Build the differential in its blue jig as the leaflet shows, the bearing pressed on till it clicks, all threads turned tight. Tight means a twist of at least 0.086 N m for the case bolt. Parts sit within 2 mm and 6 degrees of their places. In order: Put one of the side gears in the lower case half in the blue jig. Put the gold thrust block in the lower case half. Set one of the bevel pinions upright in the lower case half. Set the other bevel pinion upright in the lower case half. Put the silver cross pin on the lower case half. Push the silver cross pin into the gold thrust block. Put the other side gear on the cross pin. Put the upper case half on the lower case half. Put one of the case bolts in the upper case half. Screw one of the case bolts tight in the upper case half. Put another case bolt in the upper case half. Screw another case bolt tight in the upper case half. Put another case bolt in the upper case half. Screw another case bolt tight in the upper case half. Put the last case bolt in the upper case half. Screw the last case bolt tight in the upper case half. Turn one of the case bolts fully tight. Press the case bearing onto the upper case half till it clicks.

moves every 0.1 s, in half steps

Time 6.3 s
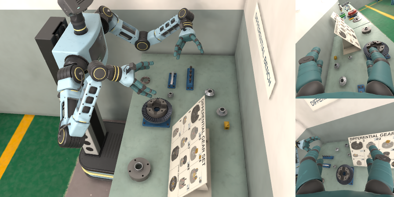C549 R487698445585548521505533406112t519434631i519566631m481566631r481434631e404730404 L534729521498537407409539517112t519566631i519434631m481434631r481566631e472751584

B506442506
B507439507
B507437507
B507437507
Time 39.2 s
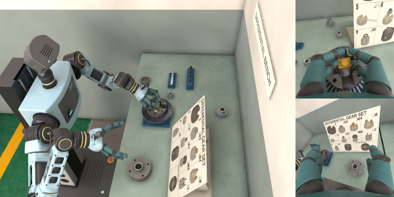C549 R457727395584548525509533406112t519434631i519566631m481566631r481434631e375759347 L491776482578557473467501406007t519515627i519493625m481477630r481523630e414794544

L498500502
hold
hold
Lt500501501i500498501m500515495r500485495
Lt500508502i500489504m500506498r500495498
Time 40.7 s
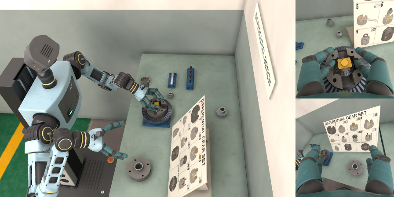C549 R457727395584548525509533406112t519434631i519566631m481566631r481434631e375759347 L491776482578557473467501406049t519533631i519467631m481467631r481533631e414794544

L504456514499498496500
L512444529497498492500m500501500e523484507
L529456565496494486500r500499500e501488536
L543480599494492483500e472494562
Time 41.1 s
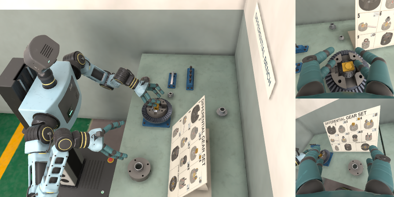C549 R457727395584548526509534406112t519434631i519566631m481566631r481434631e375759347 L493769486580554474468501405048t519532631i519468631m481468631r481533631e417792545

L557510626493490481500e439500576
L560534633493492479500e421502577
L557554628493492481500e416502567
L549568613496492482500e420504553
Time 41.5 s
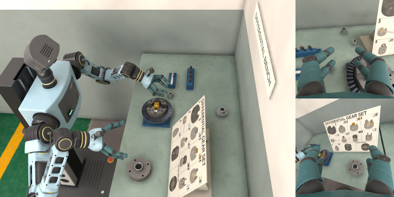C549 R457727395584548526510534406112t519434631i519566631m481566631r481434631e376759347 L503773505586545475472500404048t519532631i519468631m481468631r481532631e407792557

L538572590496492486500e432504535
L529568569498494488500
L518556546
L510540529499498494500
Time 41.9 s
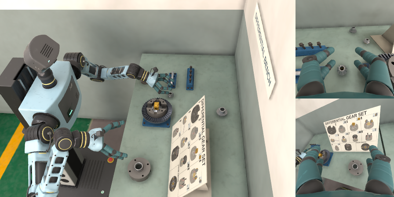C549 R457727395584548526509533406112t519434631i519566631m481566631r481434631e375759347 L509783517589539477475500403048t519532631i519468631m481468631r481532631e397793562

L504524514
hold
hold
hold
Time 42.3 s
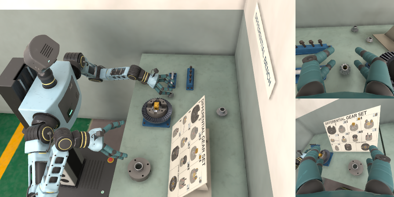C549 R457727395584548525509533406112t519434631i519566631m481566631r481434631e375759347 L510786519590537477476500403048t519532631i519468631m481468631r481532631e396793562

hold
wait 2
L498506500
L498516500
L498532500
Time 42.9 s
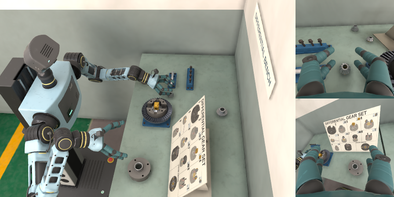C549 R457727395584548525509533406112t519434631i519566631m481566631r481434631e375759347 L510788519590537477476500403048t519532631i519468631m481468631r481532631e395793562

L498546498m500501500
L498550498t500494499i500509499m500509499r500491499
L498548498t500497500i500503500m500503500r500497500
L498538500t500491499i500513498m500513498r500487498
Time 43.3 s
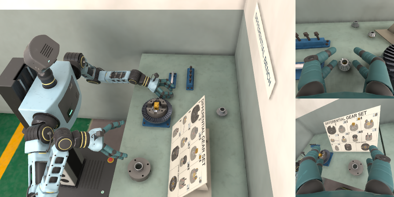C549 R457727395584548525509533406112t519434631i519566631m481566631r481434631e375759347 L510795519590537477476500403040t519528631i519472631m481473631r481528631e392795560

L498526502t500496500i500504500m500504500r500497500
Lt500496500i500504500m500504500r500496500
L498508500t500498500i500503500m500505499r500496500
Lt500491498i500514496m500517495r500484496
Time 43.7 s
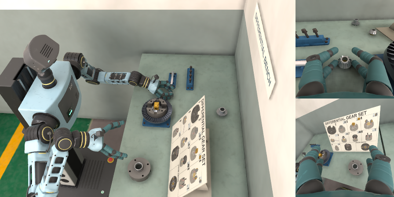C549 R457727395584548525509533406112t519434631i519566631m481566631r481434631e375759347 L510798519590537477476500403029t519523631i519478630m481475631r481525631e391795560

Lt500484494i500525490m500528489r500472490
Lt500484493i500525488m500530487r500470487
Lt500506502i500490503m500501500r500498500
hold
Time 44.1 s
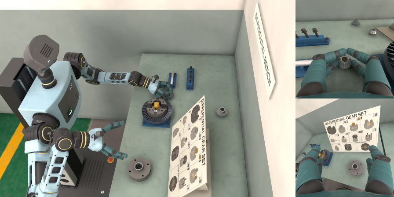C549 R457727395584548525509533406112t519434631i519566631m481566631r481434631e375759347 L510798519590537477476500403006t519514628i519492626m481476631r481524631e391795560

Lm500501501r500498501
Lt500505502m500503500
Lm500504500r500496500
Li500498501
Lm500505499r500495499
hold
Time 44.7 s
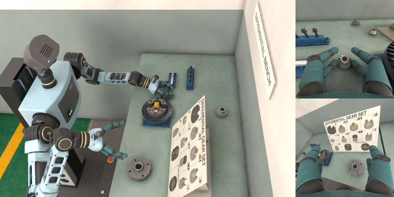C549 R457727395584548525509533406112t519434631i519566631m481566631r481434631e375759347 L510798519590537477476500403030t519523631i519477631m481475632r481525632e391795560

Lm500506499
Lr500494499
Lm500506499r500494498
Lm500507499r500493498
L500498502
L500488502500500502500m500507498r500493498
L498474500501504504500m500508498e519488520
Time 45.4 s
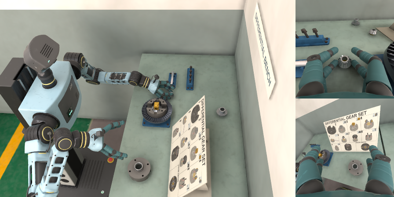C549 R457727395584548525509533406112t519434631i519566631m481566631r481434631e375759347 L510797519590538477476500403030t519523631i519477631m481475632r481525631e392795560

L497446496504514516500r500492498e545462549
L495422491510528527500m500508498
L489410481518546544500m500509498
L482410470525558555500r500491498
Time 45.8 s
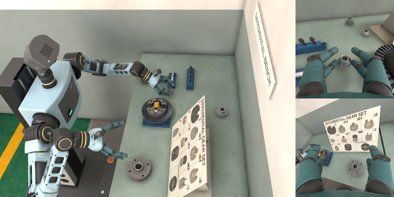C549 R457727396584548525509533406112t519434631i519566631m481566631r481434631e375759347 L509787516578553467461500408029t519523631i519477631m481476632r481525631e401788568

L475418461534568560500
L470430454540572561500m500509497r500490498
L465440448548574558500m500510497r500490497
L464448444554576556500
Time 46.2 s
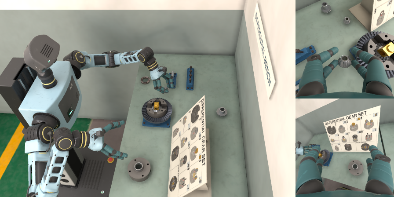C549 R457727396584548525509533406112t519434631i519566631m481566631r481434631e375759347 L504778509543581460430501429029t519523631i519477631m481476631r481524631e423772569

L464458438559576549500e627406419
L463464436562576544500r500489497e612388419
L461472434567574536500m500511497e595376421
L461478436570572529500e578368419
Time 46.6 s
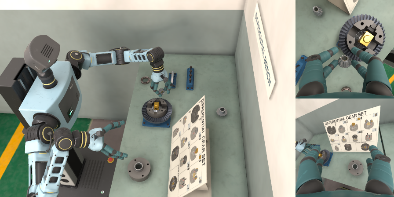C549 R457727395584548525509533406112t519434631i519566631m481566631r481434631e375759347 L498773499508598480407501464029t519523631i519477631m481476631r481524631e441756557

L462486438571568521500r500488497e561378413
L466492442568566513500e545386413
L469496450561558506500m500512496e532406419
L474500459551548501500e519422429
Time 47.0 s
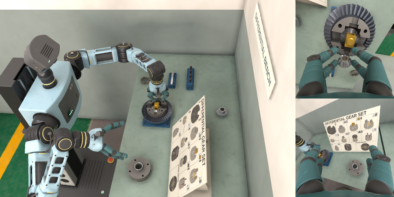C549 R457727395584548525509533406112t519434631i519566631m481566631r481434631e375759347 L493773490500599516400500499029t519523631i519477631m481476631r481524631e450738544

L480500472538536499500r500487497e509444448
L486502484526524499500m500512496e505464463
L491500491514514500500e503476475
Lm500513496e500486488
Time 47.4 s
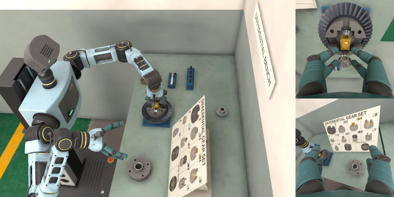C549 R457727395584548525509533406112t519434631i519566631m481566631r481434631e375759347 L491773487504595530401500512029t519523631i519477631m481476631r481524632e451731537

L496500501502504500500r500486496
hold
hold
L498498502500500500500r500485496
Lm500514497
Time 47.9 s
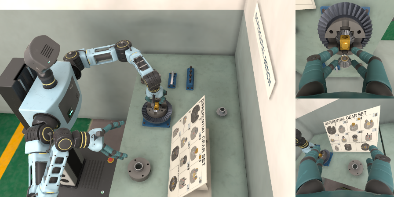C549 R457727395584548525509533406112t519434631i519566631m481566631r481434631e376759347 L491773487504595531401500513029t519523631i519477631m481476631r481524632e451730537

hold
Lr500485495
Lm500515496r500485495
hold
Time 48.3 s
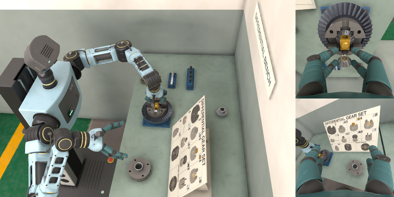C549 R457727395584548525509533406112t519434631i519566631m481566631r481434631e376759347 L491773487504595531401500513029t519523631i519477631m481476632r481524631e451730537

Lr500485495
Lm500516495
L498500502496500501500
L498500502492500501500r500484495
L499502504484500502500m500517495e495494525
L497504506478500503500e493486535
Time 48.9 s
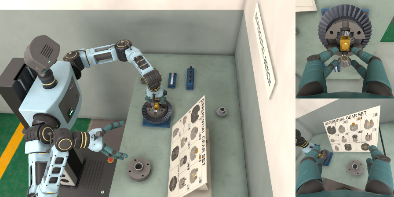C549 R457727395584548526509534406112t519434631i519566631m481566631r481434631e376759347 L491773487503597526401500513029t519523631i519477631m481476632r481523631e451730538

L497504508476500503500e489480542
L497504506474500503500e488490544
L499504506472500504500m500518494
L499504506472500504500r500484494
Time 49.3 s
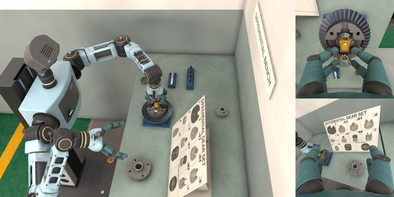C549 R457727395584548526509534406112t519434631i519566631m481566631r481434631e375759347 L490774487501599512401500514029t519523631i519477631m481476632r481524631e449728545

L499504506474500503500
L499504506478500501500r500483494
L497506504m500518494
L498510500492500501500
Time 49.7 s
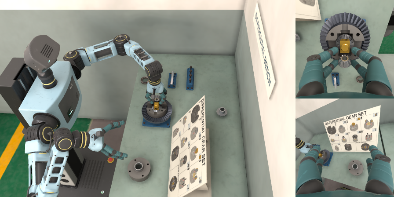C549 R457727395584548526509533406112t519434631i519566631m481566631r481434631e375759347 L490775488501600501401501514029t519523631i519477631m481476631r481524631e448730550

L496512497m500519494
L497512496502500500500m500519493
L497512494510500499500
L497512494516500498500r500482494
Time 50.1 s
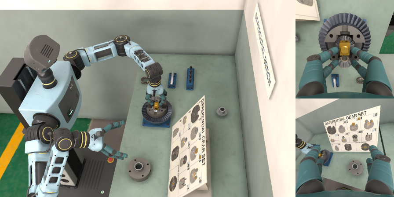C549 R457727395584548525509533406112t519434631i519566631m481566631r481434631e375759347 L490777487500600503401500514029t519523631i519477631m481476631r481524631e448731550

L497514494520502497500m500519493
L497516496520500497500m500520493
L497518496516500498500
L498516500512500498500r500482495
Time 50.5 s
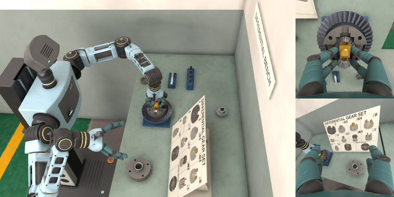C549 R457727395584548525509534406112t519434631i519566631m481566631r481434631e375759347 L491779486502599513401500514029t519523631i519477631m481475631r481523630e449730545

L496512503m500522493
Lm500523493
L496502503
Lm500523493
hold
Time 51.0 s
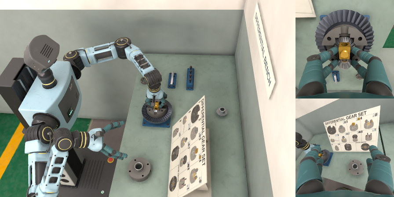C549 R457727395584548525509533406112t519434631i519566631m481566631r481434631e375759347 L490780486502599515401500514029t519523631i519477631m481476631r481524631e450731544

Lm500523493r500481495
Lm500523493
Lm500524493
Lr500480494
L498502502500500500500m500524492
hold
Lr500479494
Lt500505500i500495500m500520493r500483495
Lt500510500i500490500m500513494r500490496
